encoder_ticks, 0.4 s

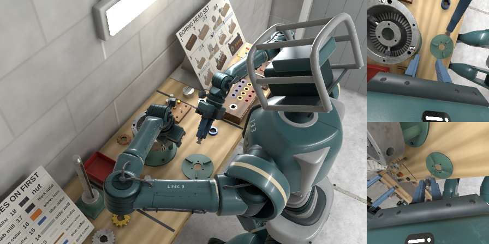R joints 69 56 -89 126 -91 45 -97, 340 -58 124, 0 67 -74, -34 -70 -63, 16. L joints 99 38 -102 116 -82 63 -15, 392 56 179, 0 -32 -95, -100 0 0, 40. Torso joints 387. Base. Camera -70 725 1219, 35 -55 -76, -85 -53 0
2832,2683,1040,3486,1012,2560,945,16,3179,2485,888,3367,1120,2769,1880,40,387,0,0,2048

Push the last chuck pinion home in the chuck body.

2681,2709,1117,3469,1239,2376,655,0,3170,2484,888,3489,1054,2689,2019,40,388,0,0,2048
